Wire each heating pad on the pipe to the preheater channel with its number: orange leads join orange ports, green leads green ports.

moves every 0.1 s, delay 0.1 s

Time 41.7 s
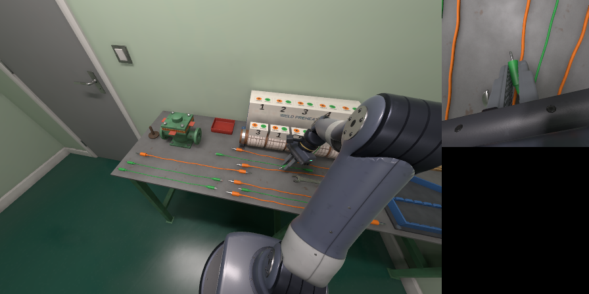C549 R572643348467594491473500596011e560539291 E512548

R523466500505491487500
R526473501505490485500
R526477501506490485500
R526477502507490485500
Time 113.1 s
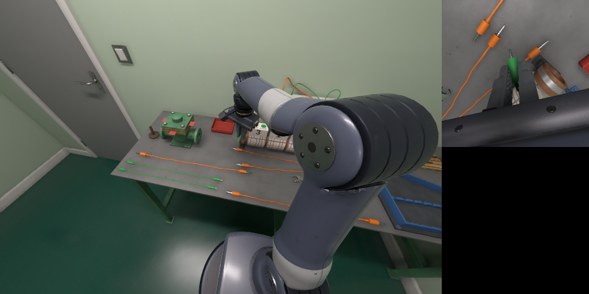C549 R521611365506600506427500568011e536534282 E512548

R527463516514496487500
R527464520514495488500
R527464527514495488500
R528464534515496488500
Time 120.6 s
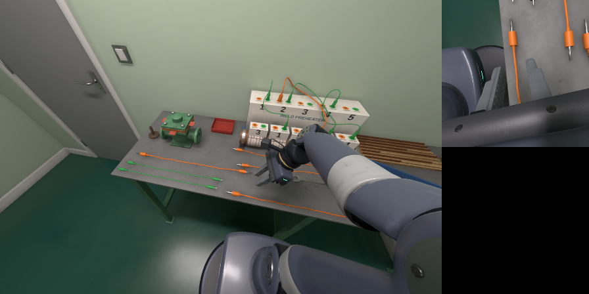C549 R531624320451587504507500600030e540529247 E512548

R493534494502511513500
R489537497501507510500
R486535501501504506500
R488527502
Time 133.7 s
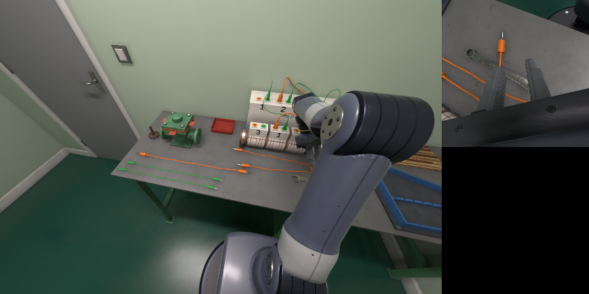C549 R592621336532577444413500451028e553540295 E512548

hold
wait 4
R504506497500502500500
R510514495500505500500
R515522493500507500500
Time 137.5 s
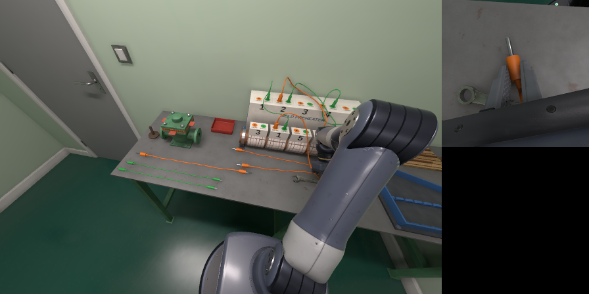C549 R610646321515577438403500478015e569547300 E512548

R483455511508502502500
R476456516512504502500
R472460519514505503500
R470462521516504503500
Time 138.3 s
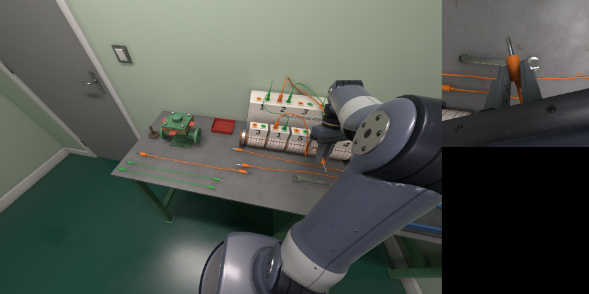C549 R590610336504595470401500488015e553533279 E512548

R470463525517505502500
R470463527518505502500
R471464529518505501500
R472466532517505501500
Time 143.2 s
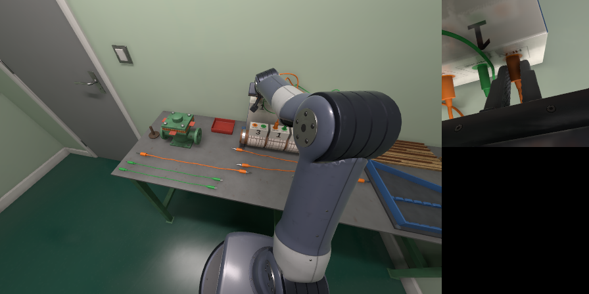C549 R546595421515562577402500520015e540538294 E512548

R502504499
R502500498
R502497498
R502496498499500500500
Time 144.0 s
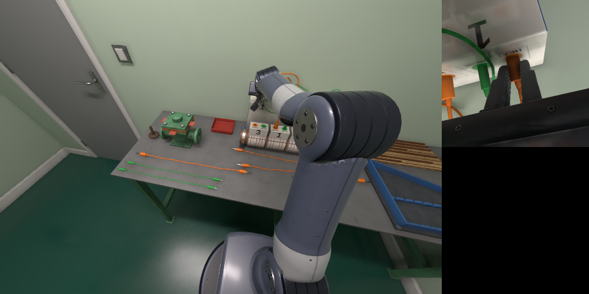C549 R546595420515564575402500520016e541538293 E512548

R500494490
R496488483
R492484474497497501500
R490484466494494501500
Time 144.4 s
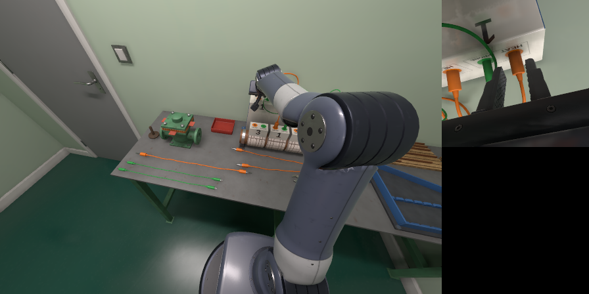C549 R545592415515565575402500520028e540536289 E512548

R488489464491490502500
R485496464488487502500
R485499465486486501500
R486498465486486500500
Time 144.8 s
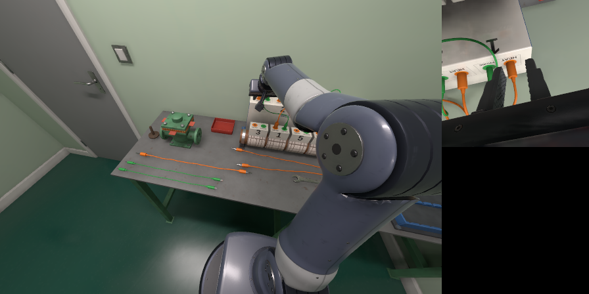C549 R539588400502575566400500504028e541532278 E512548

R486498464486486500500
R486498464487487499500
R486498464487487498500
R487498464486486498500
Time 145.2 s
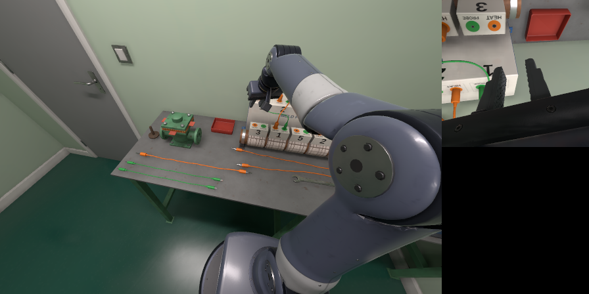C549 R533587385492587549401500484028e541531272 E512548

R488499465486486497500
R488500466487486496500
R488501468488487496500
R488502470487487495500
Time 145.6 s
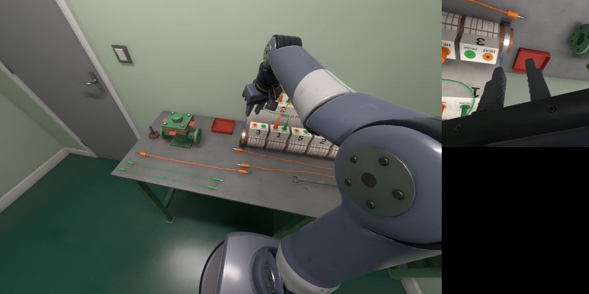C549 R527587370489595529407500464028e541530268 E512548

R489505472487487494500
R490507474488486494500
R491508476489486493500
R491510478489487493500
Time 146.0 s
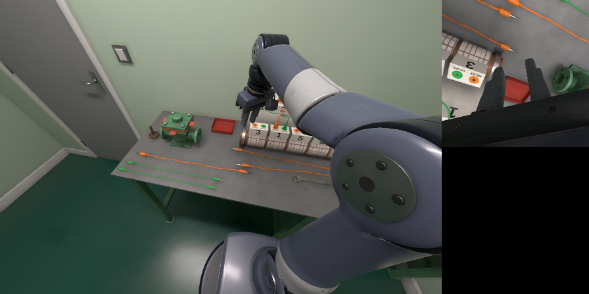C549 R522589358494599509416500446028e540530268 E512548

R491512481489487492500
R491514484490487492500
R491517486491487491500
R492519488491487491500
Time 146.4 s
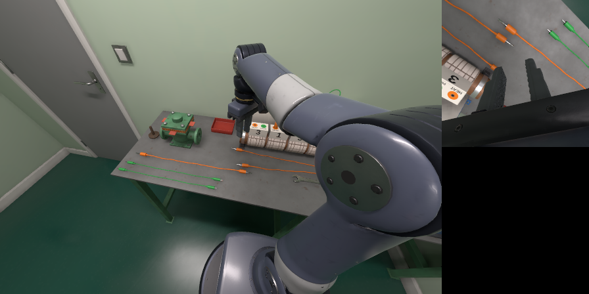C549 R518595350506600494428500430028e537531271 E512548

R493521491491487490500
R493523494492487490500
R493526497493487490500
R493528500493487489500
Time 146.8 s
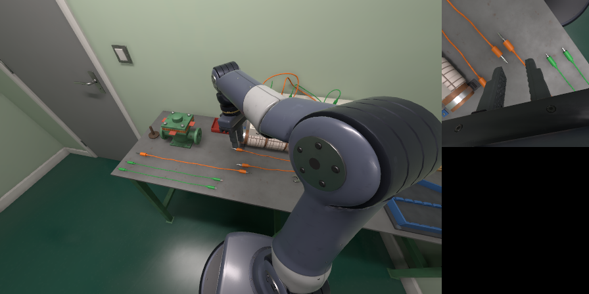C549 R514605347524596484444500417028e533533277 E512548

R493529502493487489500
R493530502494486488500
R493530502495486488500
R494531503496487488500
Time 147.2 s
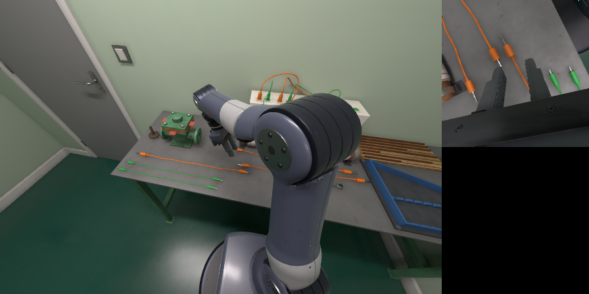C549 R510618347544588482462500407028e525537287 E512548

R498536503497488489500
R502540501497489490500
R508540500498492492500
R511536499500495496500
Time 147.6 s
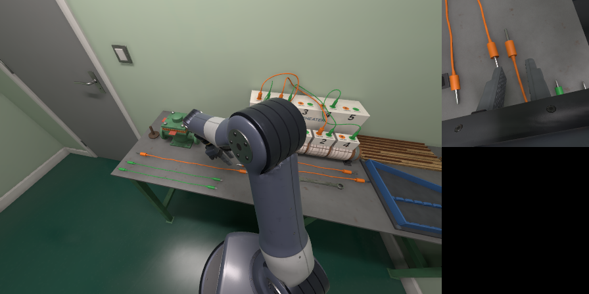C549 R510635348561578487479500402028e515543295 E512548

R511526498501498499500
R509516498500499500500
R505508498
R502502499
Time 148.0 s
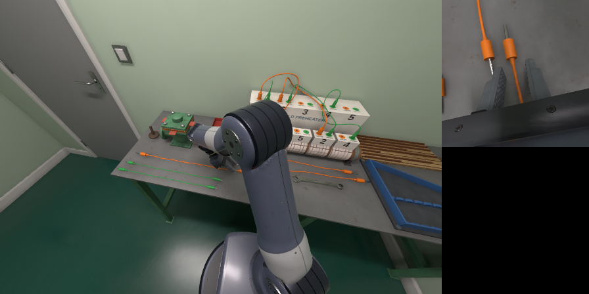C549 R514645348563577488482500402028e513546299 E512548

hold
hold
R508502499500501500500
R516506499
R521510499501501500500
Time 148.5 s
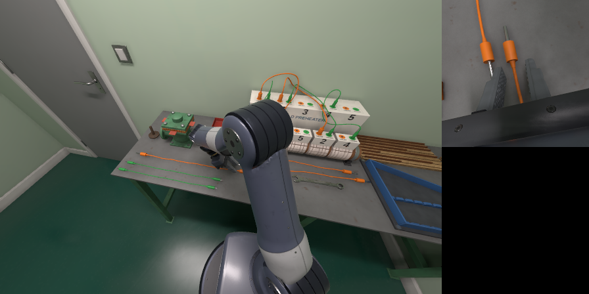C549 R516646348563577488482500402028e514546299 E512548

R520512499501501500500
R514512499500501500500
R508511499
R504506499
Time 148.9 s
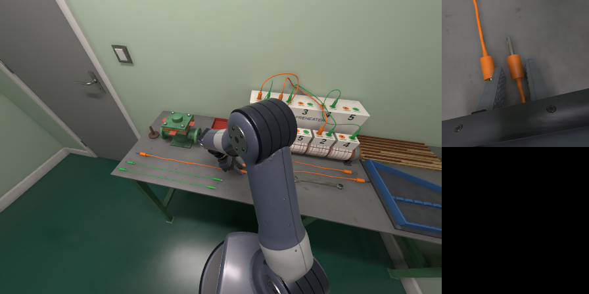C549 R523652348563577487480500402028e516547301 E512548

hold
R501500499
R501500499500500500472
hold
hold
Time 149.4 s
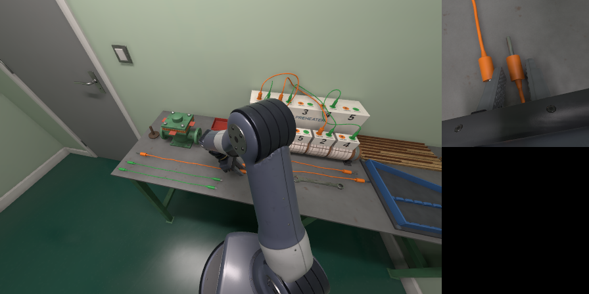C549 R524653348563577488481500402026e516547302 E512548

hold
hold
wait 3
R501492499
R501482499
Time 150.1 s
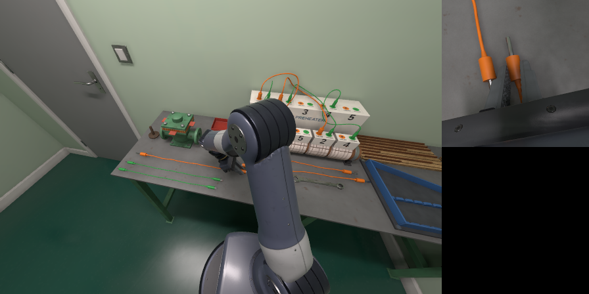C549 R524653348563577488481500402015e516547302 E512548

R502470498500502501500
R504462496501504502500
R507458491502508505500
R510458486502512508500
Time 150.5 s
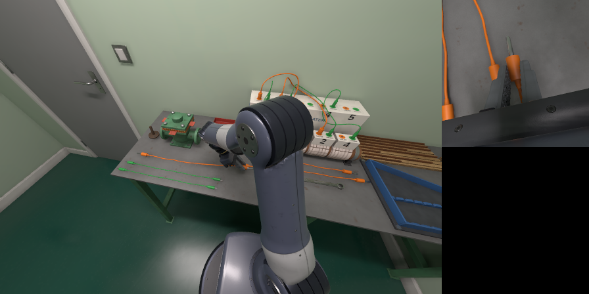C549 R524641347561578486478501403015e520542296 E512548

R512465484502514509500
R513473484503516509500
R513476484504516509500
R513476484505516509500
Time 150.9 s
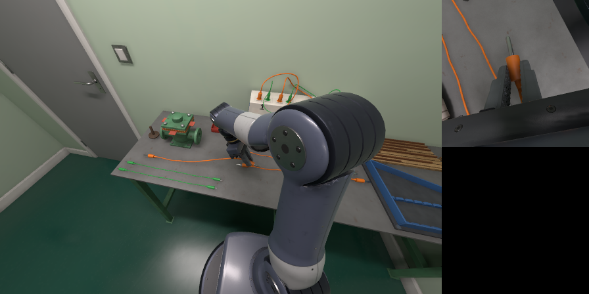C549 R529626341547586478458500409015e530535284 E512548

R513477485506516508500
R513476485506516508500
R513476485506516508500
R513476486507516508500
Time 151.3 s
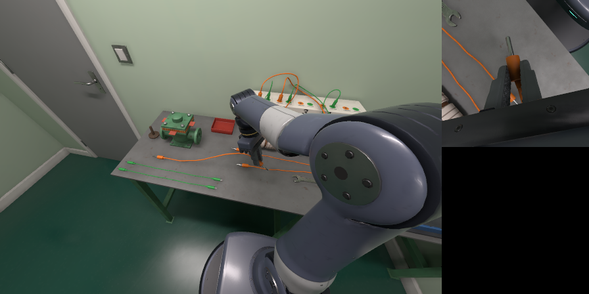C549 R534615334530593477437501422015e537531271 E512548

R513476486507516507500
R513476486508516506500
R512477488508516506500
R512478491509516506500
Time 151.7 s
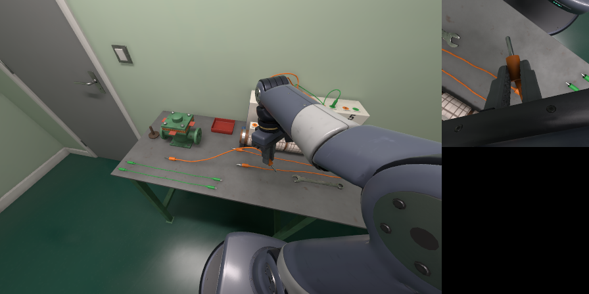C549 R540605328514597482420500440015e542529256 E512548

R511480496510515505500
R510482500510515505500
R508484505511514505500
R507486510512514504500
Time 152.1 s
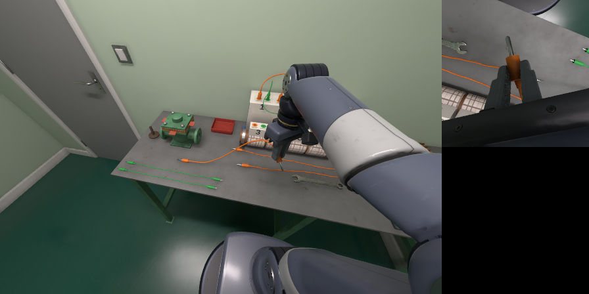C549 R545596326502600495408500461015e542529245 E512548

R505488515513513504500
R504491520514513503500
R502494526515512503500
R500497531515511502500
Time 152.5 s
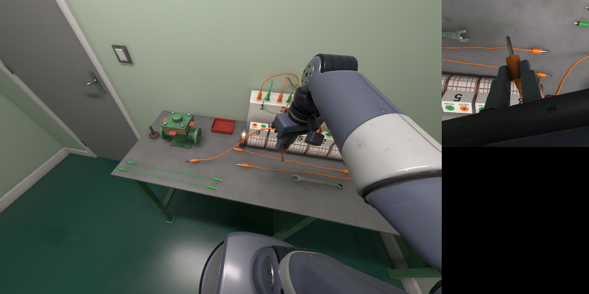C549 R547590333497599514402500480015e541530239 E512548

R498500538516511502500
R496502543517510501500
R495504548517510500500
R494506550517509500500
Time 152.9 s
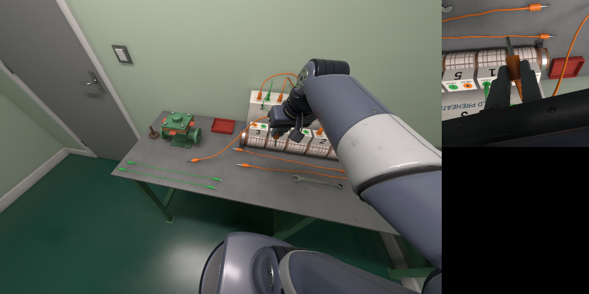C549 R546590349499593538400500497015e541530242 E512548

R493508553518508499500
R493508553518508498500
R493509553518509498500
R493510553518508498500
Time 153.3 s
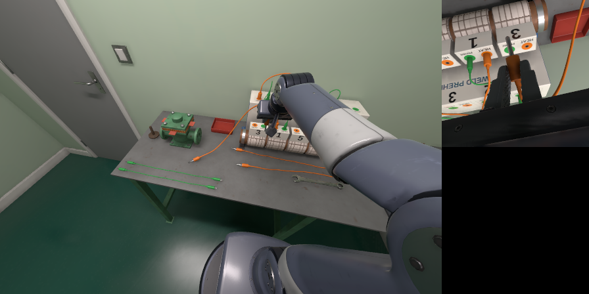C549 R543593371506580560400501510015e542529253 E512548

R495517546515506498500
R497523536511505498500
R499523523
R500520512502501499500
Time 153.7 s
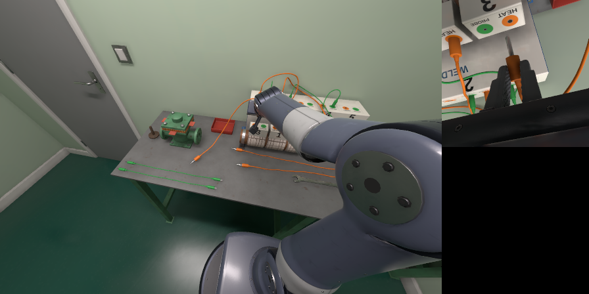C549 R540600391515565574402500520015e540530269 E512548

R502511504
hold
hold
hold
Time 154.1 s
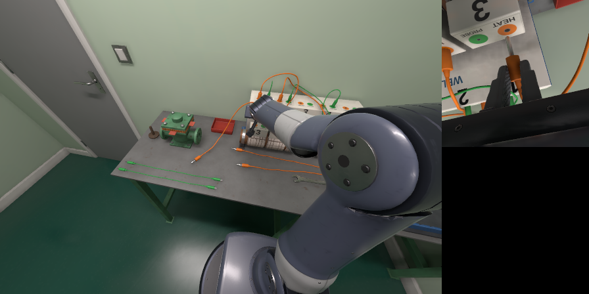C549 R540606395516564575402500521015e540531274 E512548

R499503499501500500500
R499506499
R500506500501500501500
R500505500
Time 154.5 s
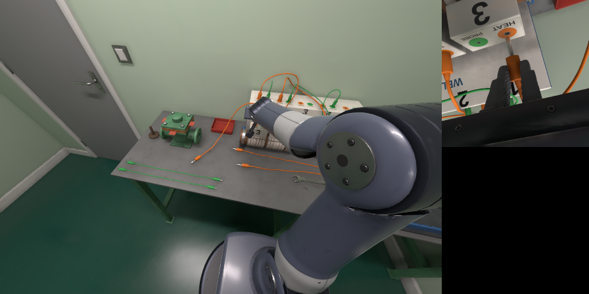C549 R540608394516563576402500521015e540531275 E512548

R501505499
R501505499
hold
hold
